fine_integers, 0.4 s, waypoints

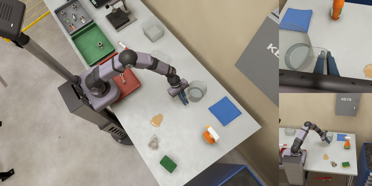R 467 -353 62, 4 -56 -83, -100 -2 -4, 10. Camera 169 -590 1292, 6 36 -93, 82 -55 -16
46684,-35337,6249,18972,-18907,6248,967

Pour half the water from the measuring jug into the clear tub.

46682,-35338,7449,18974,-18907,6249,0
